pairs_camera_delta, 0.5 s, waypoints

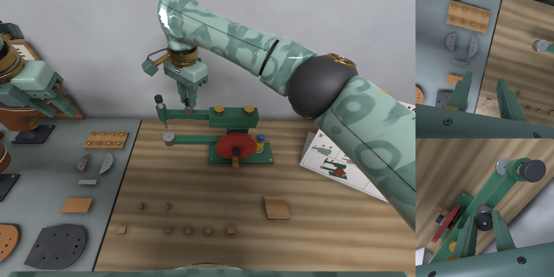R -56 -109 517, 0 62 79, -75 -52 41, 24. L -336 -62 407, 0 44 90, 100 0 0, 37. Base. Head 0 52. Camera 605, 0 -61 -79

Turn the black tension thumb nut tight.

R: position x=+0 y=+1 z=+0 rotation rx=+0.0 ry=+37.1 rz=+47.7 grip=-23 | L: position x=+0 y=+0 z=-1 rotation rx=-0.6 ry=+0.2 rz=+0.2 | base forward=+0 left=+0 turn_left=+0.0 | head pan=+0.8 tilt=+0.0
